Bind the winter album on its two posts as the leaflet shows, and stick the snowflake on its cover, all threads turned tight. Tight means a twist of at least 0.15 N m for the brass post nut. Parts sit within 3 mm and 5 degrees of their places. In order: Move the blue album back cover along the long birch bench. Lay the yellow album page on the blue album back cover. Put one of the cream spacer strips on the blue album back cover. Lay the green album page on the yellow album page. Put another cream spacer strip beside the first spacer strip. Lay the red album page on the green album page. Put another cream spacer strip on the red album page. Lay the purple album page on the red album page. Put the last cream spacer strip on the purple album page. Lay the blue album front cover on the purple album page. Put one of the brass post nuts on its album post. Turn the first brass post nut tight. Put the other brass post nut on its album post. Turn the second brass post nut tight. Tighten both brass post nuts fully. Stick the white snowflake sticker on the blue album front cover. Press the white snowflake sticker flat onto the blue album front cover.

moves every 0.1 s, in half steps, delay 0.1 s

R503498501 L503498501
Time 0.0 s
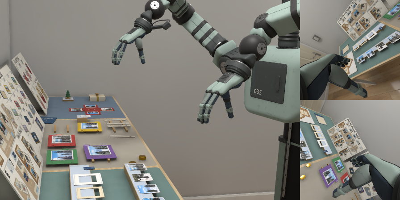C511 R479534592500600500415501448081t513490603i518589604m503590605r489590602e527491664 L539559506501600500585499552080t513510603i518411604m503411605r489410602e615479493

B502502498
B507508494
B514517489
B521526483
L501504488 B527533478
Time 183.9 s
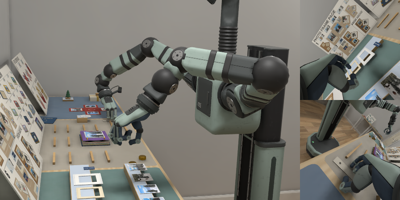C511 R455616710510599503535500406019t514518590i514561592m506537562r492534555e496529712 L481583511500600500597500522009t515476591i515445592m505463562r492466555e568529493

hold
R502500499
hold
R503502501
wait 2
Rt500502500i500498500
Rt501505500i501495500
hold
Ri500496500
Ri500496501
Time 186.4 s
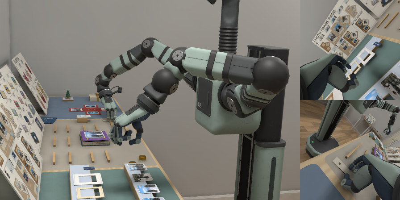C511 R455616710510599503535500406008t515524591i515552592m506537556r492534550e496529712 L481583511500600500597500522009t515476591i515445592m505463562r492466555e568529493

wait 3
R502496499
R503490501
R503484501
R502480499
R502478499
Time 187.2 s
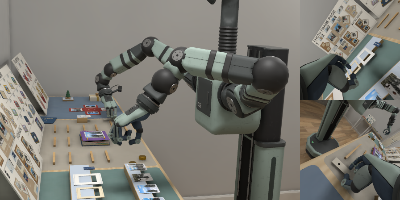C511 R455613710510599503535500406008t514524591i515552592m506537556r492535550e497527712 L481583511500600500597500522009t515476591i515445592m505463562r492466555e568529493

R502478499
R503476501
R502476499
R502476499
R502480499
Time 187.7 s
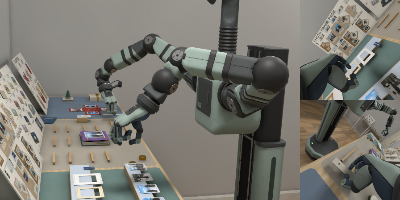C511 R455608710510599503535500406008t514524591i515552592m506537556r492535550e498524711 L481583511500600500597500522009t515476591i515445592m505463562r492466555e568529493

R502486499
hold
hold
R503500501
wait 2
R503486496
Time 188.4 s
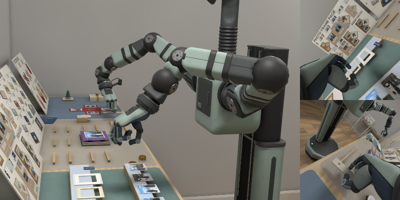C511 R455606710510599503535500406008t514524591i515552592m506537556r492535550e498523711 L481583511500600500597500522009t515476591i515445592m505463562r492466555e568529493

R501474488
R495476462
R492486437502502499500
R488494419502504499500
R487498413500504500500
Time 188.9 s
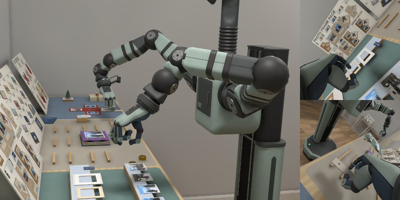C511 R453602698510599504534500406008t514524591i515552592m506537556r492535550e499520709 L481583511500600500597500522009t515476591i515445592m505463562r492466555e568529493

R486500411500504500500
R486498411500504500500
R488498410499504498500
R488498410
R486500411498504501500
